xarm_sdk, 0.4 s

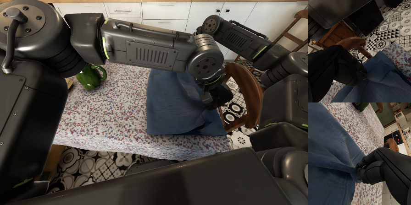R 608 -259 44, 19 -7 -98, 38 92 0, 0, tips 13 51 97, 19 49 106, 4 38 101, -10 40 102, -24 41 92. L 277 -248 75, 0 1 -100, 21 98 1, 0, tips 12 -31 103, 18 -41 105, 3 -39 105, -11 -38 102, -23 -40 92. Base. Head -11 54. Camera 125 -17 376, 57 -11 -82, -20 -98 0
right.set_servo_cartesian([607.5, -259.4, 43.8, 179.8, 11.8, 157.4])
right.set_gripper_position(0)
right.move_thumb(13.4, 50.6, 97.0)
right.move_index(18.9, 48.6, 105.8)
right.move_middle(4.4, 37.8, 100.7)
right.move_ring(-10.4, 39.7, 102.1)
right.move_little(-23.6, 41.5, 91.7)
left.set_servo_cartesian([276.5, -247.9, 75.4, 179.5, -0.2, 168.2])
left.set_gripper_position(0)
left.move_thumb(12.0, -31.1, 103.5)
left.move_index(18.0, -40.7, 105.1)
left.move_middle(3.2, -39.3, 105.3)
left.move_ring(-11.0, -38.2, 102.1)
left.move_little(-23.1, -39.7, 91.7)
base.move(0.0, 0.0, 0.0)
head.move(-11.4, 54.4)

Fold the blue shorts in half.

right.set_servo_cartesian([600.2, -281.4, 7.3, 180.2, 11.6, 159.9])
right.move_thumb(17.6, 66.8, 84.1)
right.move_index(16.3, 25.0, 93.9)
right.move_middle(4.3, 35.8, 100.1)
right.move_ring(-10.4, 39.6, 102.1)
right.move_little(-23.5, 41.4, 91.7)
left.set_servo_cartesian([266.9, -283.5, 15.9, 179.8, 0.0, 168.2])
left.move_thumb(17.9, -67.4, 81.3)
left.move_index(14.5, -17.7, 91.7)
left.move_middle(4.9, -27.1, 97.9)
left.move_ring(-11.0, -38.1, 102.1)
base.move(0.0, 0.2, 0.0)
